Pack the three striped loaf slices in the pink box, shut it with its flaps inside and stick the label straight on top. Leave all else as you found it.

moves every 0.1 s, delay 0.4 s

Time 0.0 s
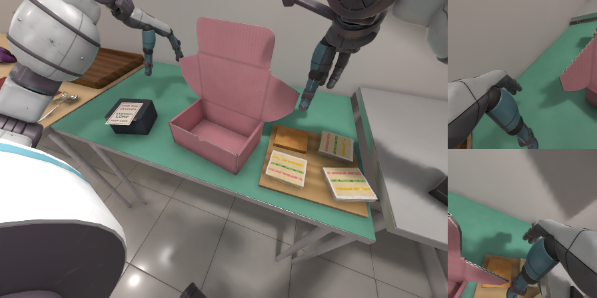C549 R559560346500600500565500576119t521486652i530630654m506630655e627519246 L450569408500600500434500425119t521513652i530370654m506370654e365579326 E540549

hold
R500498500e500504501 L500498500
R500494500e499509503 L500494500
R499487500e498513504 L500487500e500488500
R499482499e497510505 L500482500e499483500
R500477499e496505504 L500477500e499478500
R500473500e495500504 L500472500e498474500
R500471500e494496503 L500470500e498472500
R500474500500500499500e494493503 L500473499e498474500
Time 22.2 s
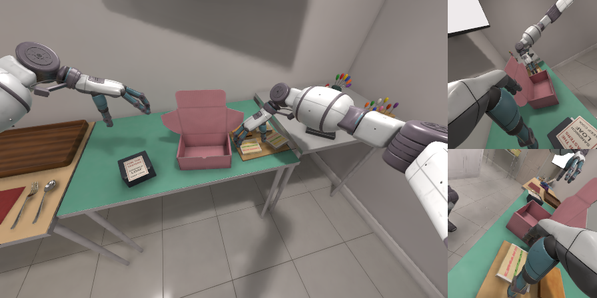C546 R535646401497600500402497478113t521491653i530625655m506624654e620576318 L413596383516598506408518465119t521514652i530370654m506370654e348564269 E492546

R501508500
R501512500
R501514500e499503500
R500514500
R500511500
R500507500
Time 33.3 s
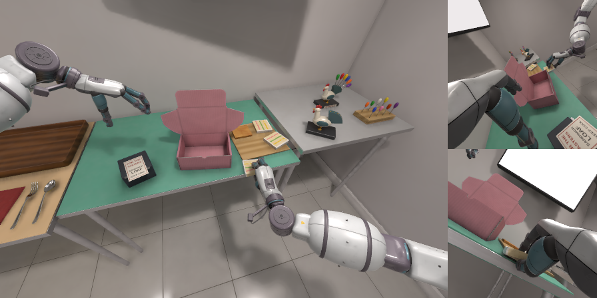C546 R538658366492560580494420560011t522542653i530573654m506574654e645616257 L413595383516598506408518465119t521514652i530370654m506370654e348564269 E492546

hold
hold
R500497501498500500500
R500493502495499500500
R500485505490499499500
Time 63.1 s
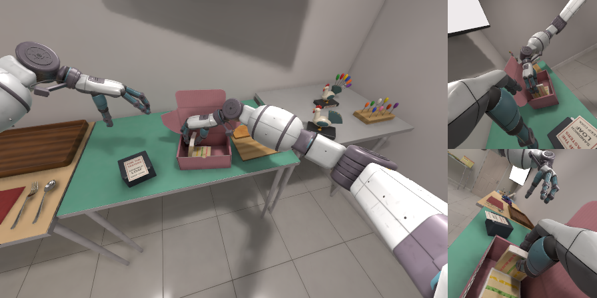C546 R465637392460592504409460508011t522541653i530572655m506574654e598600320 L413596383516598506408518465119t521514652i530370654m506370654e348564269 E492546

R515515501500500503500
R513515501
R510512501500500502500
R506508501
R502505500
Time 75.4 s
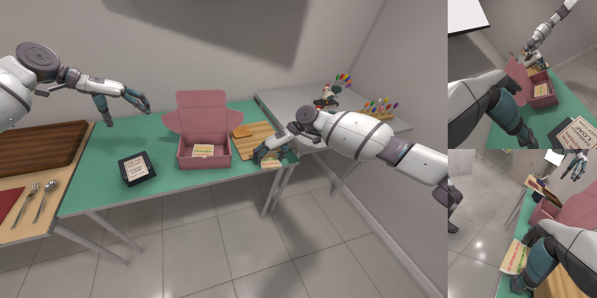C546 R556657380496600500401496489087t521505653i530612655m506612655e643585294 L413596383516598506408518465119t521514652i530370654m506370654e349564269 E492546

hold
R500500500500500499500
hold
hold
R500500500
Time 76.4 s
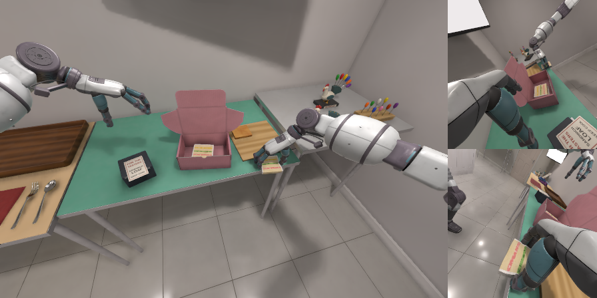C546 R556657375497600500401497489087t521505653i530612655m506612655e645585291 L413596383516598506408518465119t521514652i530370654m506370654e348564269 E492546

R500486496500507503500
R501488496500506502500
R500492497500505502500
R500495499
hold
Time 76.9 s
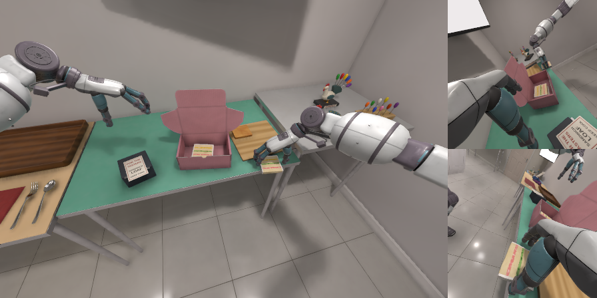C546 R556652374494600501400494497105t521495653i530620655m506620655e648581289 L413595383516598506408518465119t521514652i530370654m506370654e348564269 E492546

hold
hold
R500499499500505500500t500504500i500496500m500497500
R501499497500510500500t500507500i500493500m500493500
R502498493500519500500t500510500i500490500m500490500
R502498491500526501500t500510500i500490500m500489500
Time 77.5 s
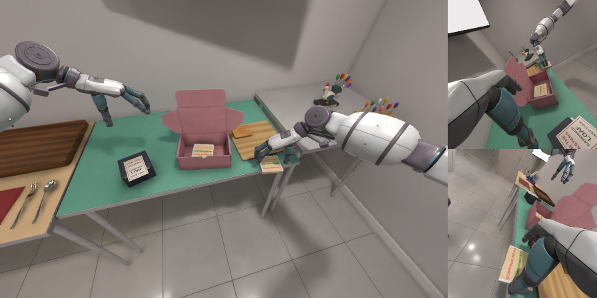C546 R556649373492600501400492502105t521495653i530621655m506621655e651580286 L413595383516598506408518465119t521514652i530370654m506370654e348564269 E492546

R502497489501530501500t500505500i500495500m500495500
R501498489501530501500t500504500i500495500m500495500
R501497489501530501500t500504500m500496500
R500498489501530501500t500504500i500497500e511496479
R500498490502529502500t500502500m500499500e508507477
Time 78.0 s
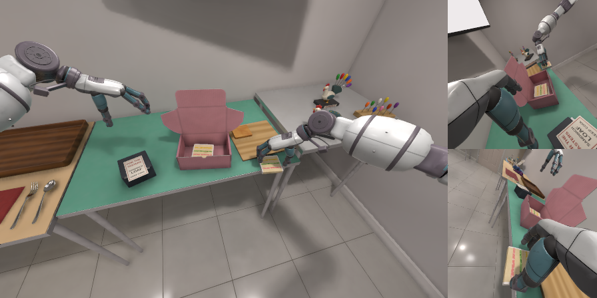C546 R557648371493600502404492526084t521505653i530610655m506610655e656577280 L413595383517598506408518465119t521514652i530370654m506370654e348564269 E492546

R501499490503528502500e506511479
R502501490505527502500t500501500
R502504491509524504500
R501505492513521505500
R501508491516517506500
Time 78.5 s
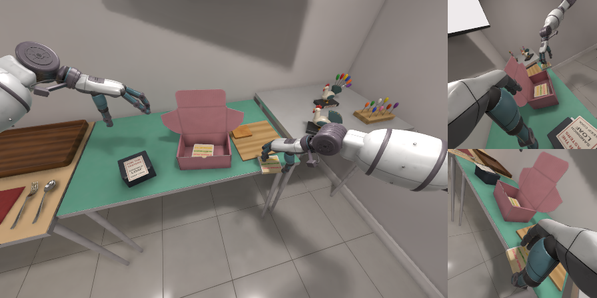C546 R557647366493600507429491570073t521511653i530605655m506605655e662574269 L413596383517598506408518465119t521514652i530370654m506370654e348564269 E492546

R501510492518514506500
R501513493520511506500
R501514494521509505500
R501515494521508505500
R501515494522508505500
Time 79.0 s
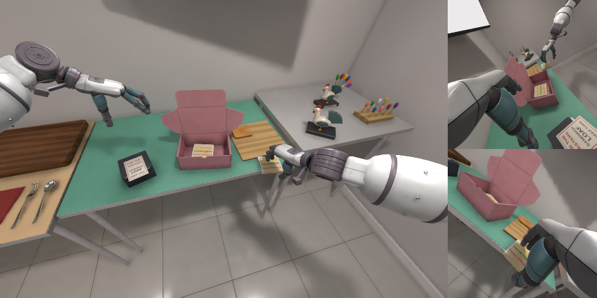C546 R558649363491596525463474589072t521512653i530604655m506605655e664579259 L413595383517598506408518465119t521514652i530370654m506370654e348564269 E492546

R501516494523509506500
R501518493524509506500e474557460
R501516494520508505500
R500512496514506503500
R501506499508504502500
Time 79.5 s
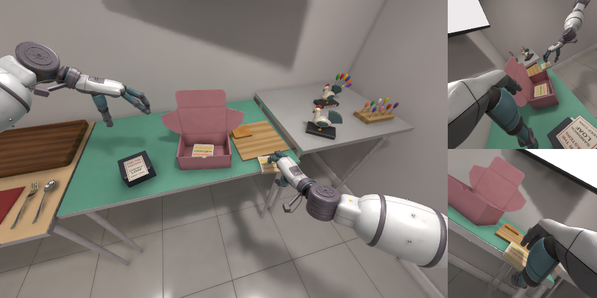C546 R558654361489581558481441579072t521512653i530604655m506605655e662596244 L413595383516598506408518465119t521514652i530370654m506370654e348564269 E492546

hold
hold
hold
hold
R500501503t500501500i500499500m500499500
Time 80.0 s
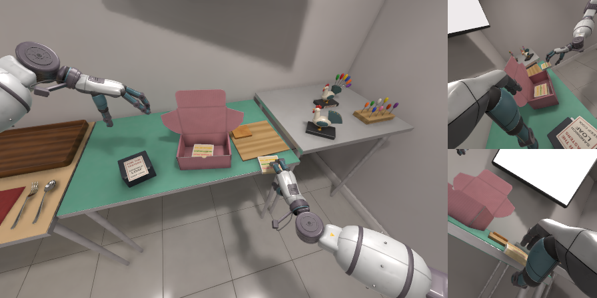C546 R559659360491560579494420560072t521512653i530604655m506605655e652615231 L413595383516598506408518465119t521514652i530370654m506370654e348564269 E492546

R499501507t500504500i500495500m500495500
R499502513t500508500i500492500m500492500
R498502517t500510500i500490500m500490500
R498501520t500511500i500490500m500490500
R498501520t500510500i500489500m500489500
R498501516t500509500i500489500m500489500
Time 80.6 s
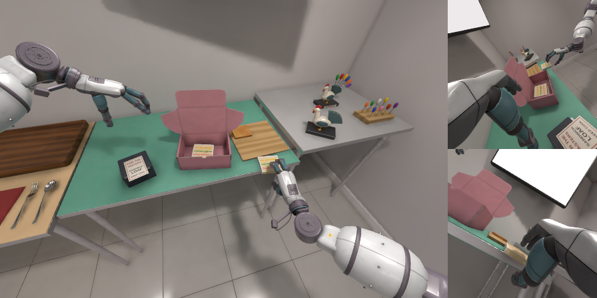C546 R559659361491560580494420560069t521513653i530603655m506603655e651616231 L413596383516598506408518465119t521514652i530370654m506370654e348564269 E492546

R499501510t500509500i500489500m500489500
R500500504t500510500i500489500m500489500
R500499502t500510500i500494500m500494500
R500499500t500509500i500494500m500494500
R500498500t500504500
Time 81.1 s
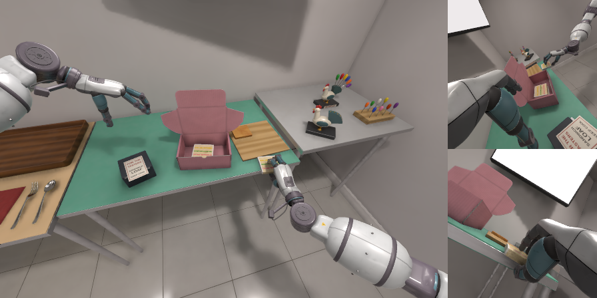C546 R558660370492560580494420560037t522528653i530586655m506586655e647621235 L413596383516598506408517465119t521514652i530370654m506370654e348564269 E492546

R500498500t500501499i500497499m500498499
R500498500t500503499i500496499m500497499e502497503
R500497500
R500497500
R500497500
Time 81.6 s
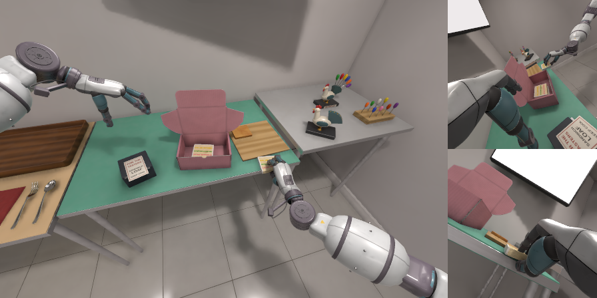C546 R558660371491560580494420560015t522540654i530575655m506576655e647621236 L413596383516598506408518465119t521514652i530370654m506370654e348564269 E492546

R500497500
R500497500
R500498500
R500497500
R500497500
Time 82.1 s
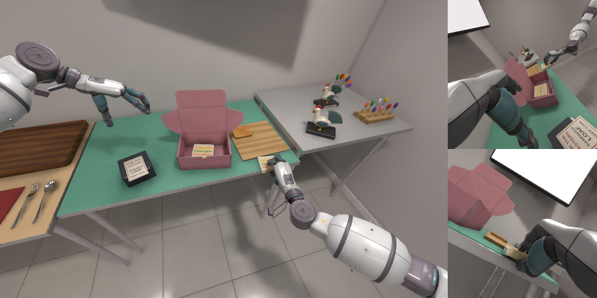C546 R558658371491560580494420560011t522542653i530573655m506574655e647620236 L413596383516598506408518465119t521514652i530370654m506370654e348564269 E492546

hold
R500499500
hold
hold
hold
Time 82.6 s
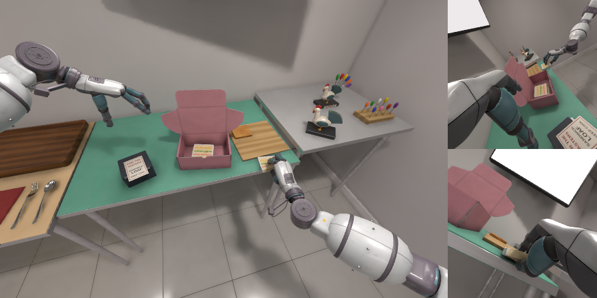C546 R558657371492560580494420560010t522542653i530573655m506574655e648619237 L413596383516598506408518465119t521514652i530370654m506370654e348564269 E492546

R500497501498500499500
R500493502496500499500
R499485505491499499500
R499480507486498498500
R499473510482497497500
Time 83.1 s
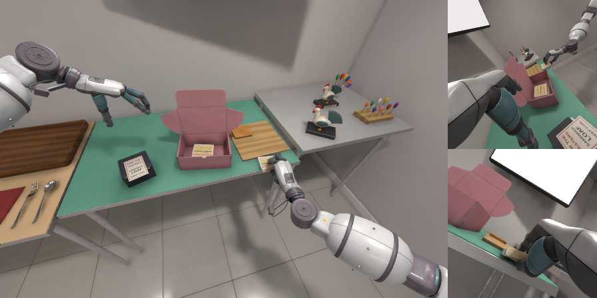C546 R558657371492560580494420560010t522542653i530572655m506573655e648619237 L413596383516598506408518465119t521514652i530370654m506370654e348564269 E492546

R499472512480496496500e520452541
R498471515479494496500
R498472517479493496500e510459537
R497471517481490496500e504470530
R496468517483487496500e502475526
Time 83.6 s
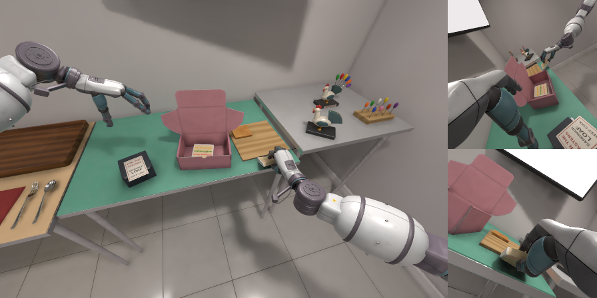C546 R557648374492575565490434575010t522542653i530572655m506573655e654609245 L413595383516598506408517465119t521514652i530370654m506370654e348564269 E492546

R497465517485484496500e500478525
R496460517489481496500e500475524
R494459516491477497500e500472524
R488457516493474498500
R480458515494472498500
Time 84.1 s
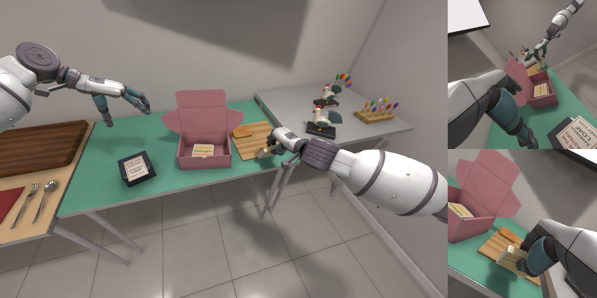C546 R556635381490592537472462588010t522542653i530572655m506573655e658591263 L413596383516598506408517465119t521514652i530370654m506370654e348564269 E492546

R467469512496474499500
R455481509498478501500
R449494505500483503500
R448500503501486503500
R448502502501488503500
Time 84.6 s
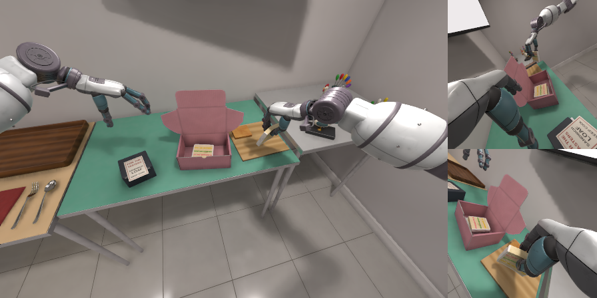C546 R549615388485597520435475572010t522542653i530572655m506573655e656580277 L413596383516598506408517465119t521514652i530370654m506370654e348564269 E492546

R448503502501488503500e468515529
R447503503501488503500
R448502503501488503500
R447502502501488503500
R448502502501488503500
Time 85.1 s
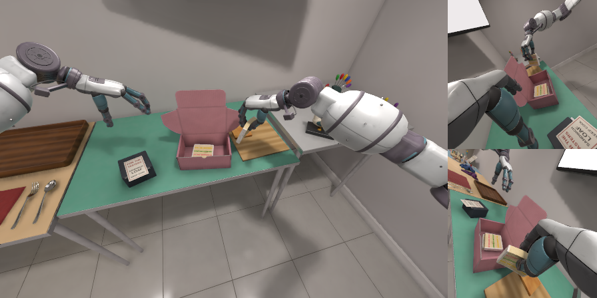C546 R524612390476596515419472552010t522542653i530572655m506573655e642588293 L413596383516598506408517465119t521514652i530370654m506370654e348564269 E492546

R448503502502488502500
R448503503502489502500e459508524
R447502503501489503500e458507523
R448502503501488503500e456507522
R452503502501489503500e457507519
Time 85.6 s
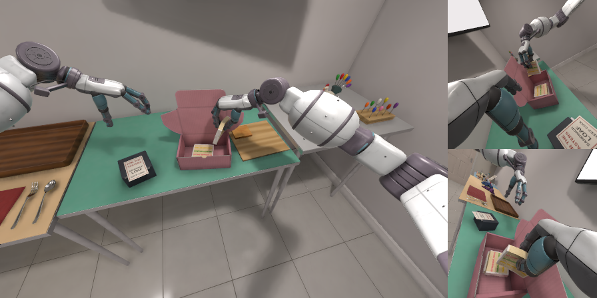C546 R497613391469595510411468533010t522542653i530572655m506573655e624595307 L413596383516598506408517465119t521514652i530370654m506370654e348564269 E492546

R458501502502490502500
R469501501501493502500
R480500500501495501500
R491500500
hold
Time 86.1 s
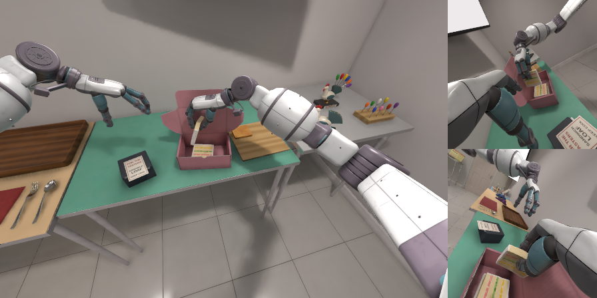C546 R472614392464593505408463515010t522542653i530572655m506573655e603598318 L413596383516598506408517465119t521514652i530370654m506370654e349564269 E492546

hold
hold
R500500500
hold
hold
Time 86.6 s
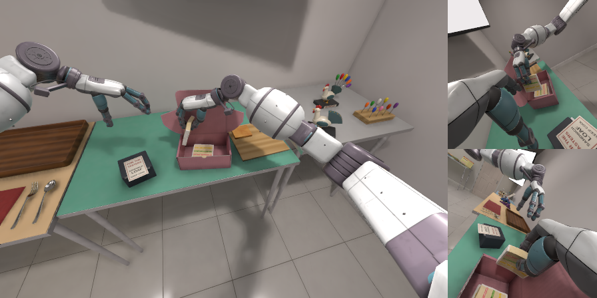C546 R464614393463593504408462508010t522542653i530572655m506573655e593599322 L413596383516598506408517465119t521514652i530370654m506370654e348564269 E492546

hold
hold
R500505500
R500512500
R500523499
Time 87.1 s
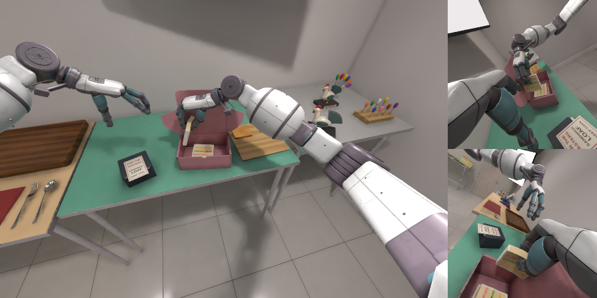C546 R464615393462593504408462508010t522542653i530572655m506573655e594599322 L413596383516598506408518465119t521514652i530370654m506370654e348564269 E492546

R500531499
R501536499500500501500
R504535500500500502500e501516490
R510528500500500503500
R515520500500500504500
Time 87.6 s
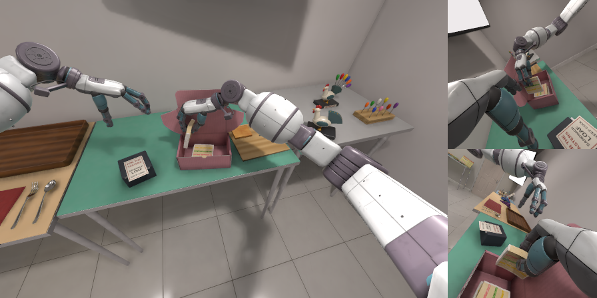C546 R464621393462593504408462508010t522542653i530572655m506573655e593601321 L413596383516598506408518465119t521514652i530370654m506370654e348564269 E492546

R519513501501500505500
R521510501501500505500
R521510501500500504500
R519512501500500504500
R517515501500500504500
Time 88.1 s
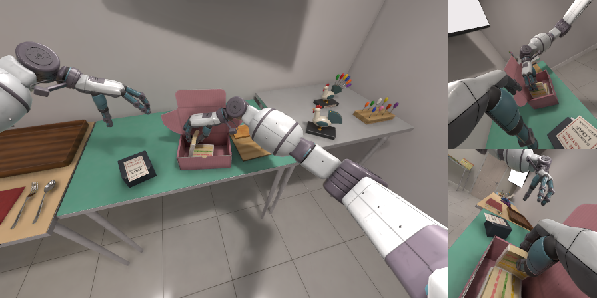C546 R468634393458591504410458508010t522542653i530572655m506573655e595609315 L413596383516598506408518465119t521514652i530370654m506370654e348564269 E492546

R514517500500500504500
R510513501500500503500
R506508500500500502500
R502503500
hold
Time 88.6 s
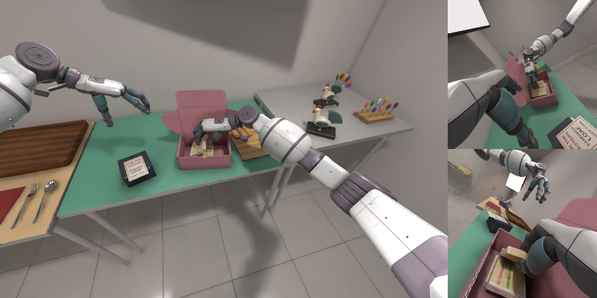C546 R477640393451587505413451508010t522542653i530572654m506573655e600615308 L413596383516598506408518465119t521514652i530370654m506370654e348564269 E492546

hold
hold
R501500500 L501500501500502500500t500499500i500501500m500502500
R501500500500500499500t500495500i500506500m500506500 L503500503501505499500t500495501i500505501m500505500
R502500501500500497500t500484501i500517501m500516501 L506500506502508499500t500492501i500508501m500508500
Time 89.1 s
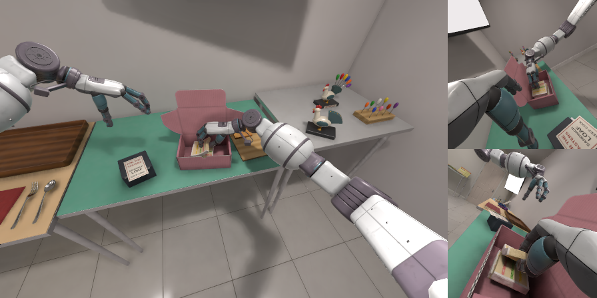C546 R479643393449586505415449508010t522542653i530572654m506573655e601618305 L413595383516598506408518465119t521514652i530370654m506370654e348564269 E492546

R502500501500500495500t500478500i500524500m500520500 L508500508503511498500t500490501i500509501m500510500
R504499501500500494500t500481500m500517500e506488507 L510499509504513498500t500490500i500510500m500511500
R505498500500500494500t500489499m500510499e507487507 L510500510504514497500t500490500i500510500m500511500
R506495500499500495500t500496500i500503500 L511500510504514497500t500490500i500510500m500510500
R507493499499499495500 L510499510503514498500t500490500i500510500m500510500
R508482499500498495500 L510499510503514498500t500489500i500510500m500511500
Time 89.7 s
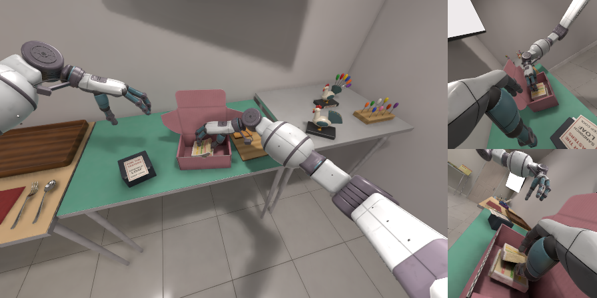C546 R480643394452588505413452508039t522528654i530588655m506588655e601617306 L415595385519598507405520475106t522505653i530379655m506378654e351565273 E492546

R509470497500496494500 L510499510504514498500t500495500i500504500m500506500
R510463496500495494500 L510501510504514498500t500495500i500502500m500502500e518499522
R511462495500494494500 L510500510504514498500t500501500m500501500e519497522
R513462497501492495500 L510499510504514498500t500498500i500504500m500504500e521497523
R517462501502489497500 L511499511504514497500t500497500i500502500m500501500e523497524
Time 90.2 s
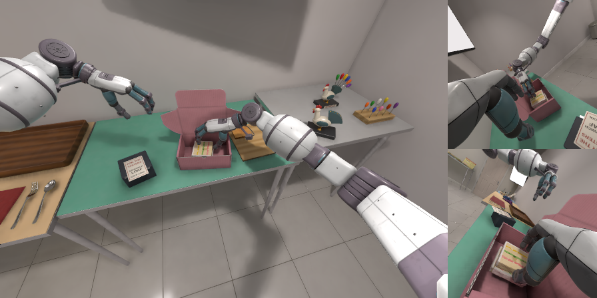C546 R484640393460592504409460507060t522518653i530597655m506598654e604610310 L420595390525596508403526501073t522489653i530396655m506396654e359567284 E492546

R523464506504484499500 L511500511503515498500t500487499i500507499m500504499
R527467509505481501500 L511501511503515498500t500498500i500502500m500502500
R530467513507478503500 L512499511504514498500t500498500i500503500m500502500
R533470515508475504500e491478515 L511499511504514498500t500504500i500499500
R534471516509474505500 L510499510504514498500t500502500
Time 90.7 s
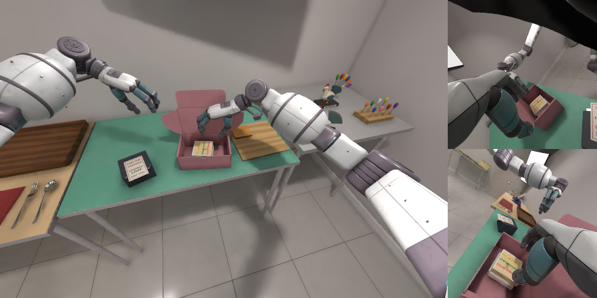C546 R490622392468595502405468495059t522518653i530597655m506598654e608599316 L425594395532594508408529526064t522485653i530400655m506400655e370567295 E492546

R533471518509474505500 L511499511504514498500
R529476521508476504500 L515503512503513499500
R524480525507479503500 L521506514503511499500
R512491526504486502500 L526510514502507500500
R501500524502493501500 L527512513501503500500
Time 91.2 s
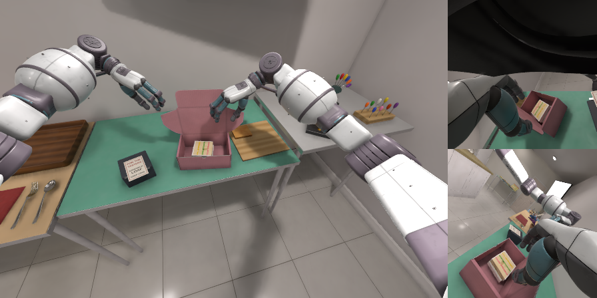C546 R505606397463593502416467456059t522518653i530597655m506598654e605589322 L431594400539592505419531550058t522481653i530403655m506403654e384564307 E492546

R494506517 L522511509
R495504511 L514507506
R497502505 L507503502
hold
hold
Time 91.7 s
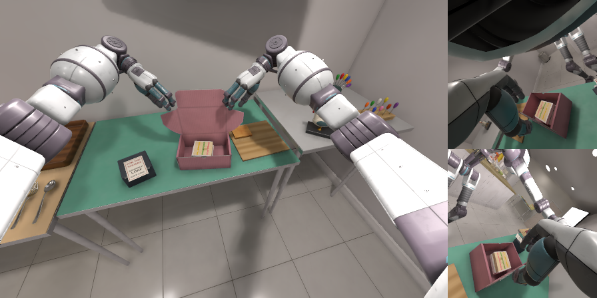C546 R514598408457590499435468431059t522518653i530597655m506598654e592579331 L442597406542591503429531563059t522482653i530403654m506403654e401562317 E492546

hold
hold
hold
R500505501 L500505500
R500510500 L500510500
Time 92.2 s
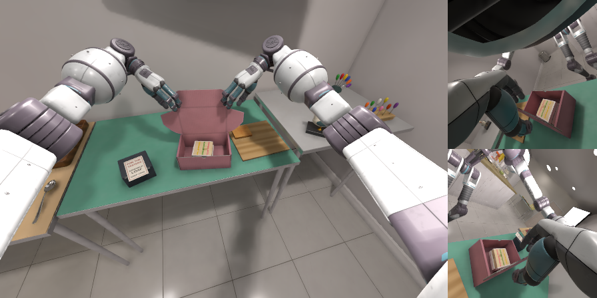C546 R513599411457590499435469430059t522518653i530597655m506598654e589577333 L446599408541591503429530563059t522482653i530403654m506403654e404562318 E492546

R500520500e501505499 L499520500
R501527500 L499527500
R501532501499502499500 L499533500500499500500e502511499
R500531499499504500500 L500532499499497500500e496514494
R498520497500512500500 L501521498499489499500e474519483
R498510494500519501500 L502510495499481498500
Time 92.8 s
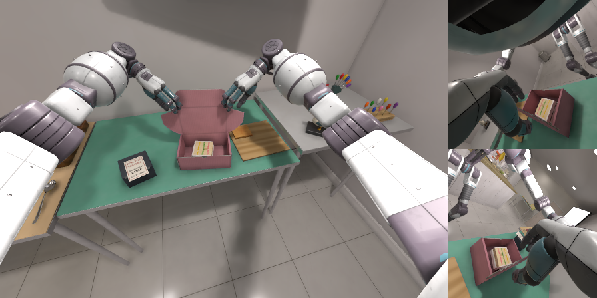C546 R513603411457590499435469430059t522518653i530597655m506598654e589579332 L446603408542591503429531563059t522482653i530403654m506403654e405564318 E492546

R498500493499524502500 L502500493500476498500
R497497492499525503500 L504496491500474498500
R497498492498525503500 L504498491499474497500
R497498491498525504500t500501500e537517471 L505498491498475495500
R496497490497525506500e536515471 L505497491498476493500m500499500
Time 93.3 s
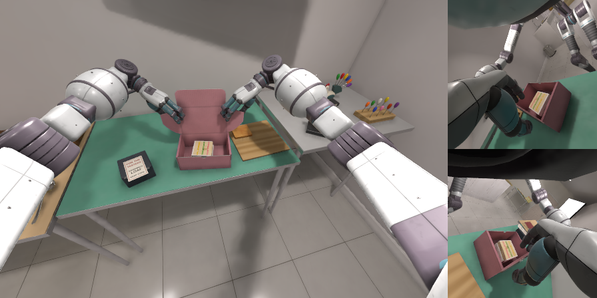C546 R513615410458591504426469441059t522518653i530597655m506598654e595587326 L446616407541591507421532553059t522482653i530403654m506403654e397572312 E492546

R495496490497524508500e533515471 L506496490497476491500m499499500
R494497489496524510500 L507497489497476490500e469514462
R493497489496523511500m499500501 L509497489497476489500
R491497487496521513500t502503500 L511496489498478486500t502498500
R488497487496519516500 L514497489498481483500t502497500
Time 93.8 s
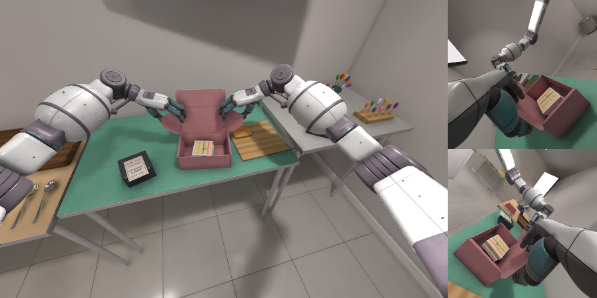C546 R511615407459589519410463478060t520517653i530597655m506598654e613596313 L448615404539590521408536515060t521483653i530403654m506403654e375583294 E492546

R484497489496514518500t502504500m500501500 L516497491498486482500
R482498491497510518500 L519498493499490482500t502495500
R481499495498506515500t502505499 L520499496500494485500e505522489
R481500497499504511500 L520500499500496489500t502494500
R484499499500502507500 L516498501501498493500
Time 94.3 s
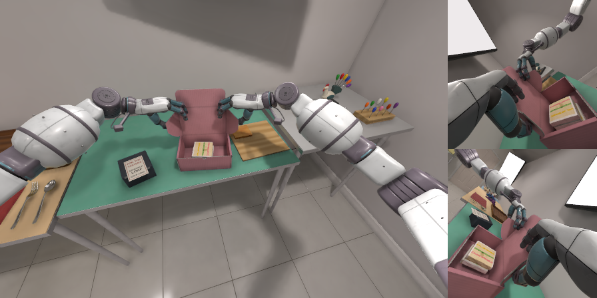C546 R507613402452583529417446515061t521516653i530597655m505598655e625603300 L453613399545583532418553478062t520484653i530403654m505402654e363590277 E492546

R490500500t501504500 L511501501
R498499500501500500500 L501500500
R506500500501499498500 L494499499500501502500t502496500
R515501501501498493500 L485501500500502507500
R521501504501496488500e513478508 L479501502500504512500
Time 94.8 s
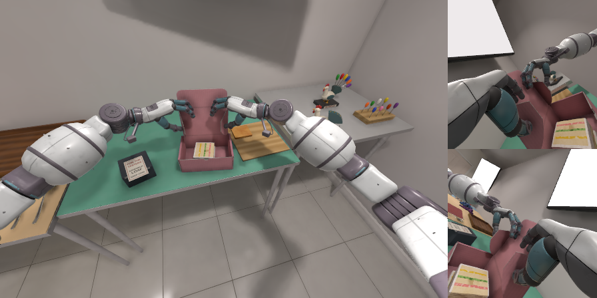C546 R498611400438572532433430526059t522518653i530597655m506598655e622613294 L462612397559572536434569469060t521482653i530403654m505402654e364599271 E492546

R523500508502491484500e509472517 L476500505501509517500
R521498509503488482500 L478497506501512518500
R517486505502490487500t500500501 L483486504501510513500t499501500e498472517
R514473499501494493500t500498501 L486473498500506507500t499503500
R512465493t499498500 L488464492
